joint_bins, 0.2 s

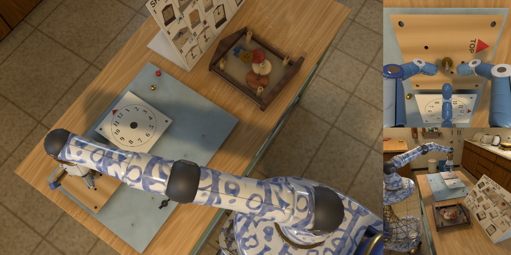R joints -29 68 -25 39 23 76 44, 662 229 77, 0 0 -100, 86 -52 0, 36, tips 0 -26 132, 22 13 132, -23 13 132. Torso joints 515. Base. Camera 210 279 1213, 22 -28 -93, -82 -57 -3

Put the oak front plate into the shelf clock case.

128 128 128 127 128 129 129 63 128 128 128 128 128 128 128 128 128 128 128 128 128
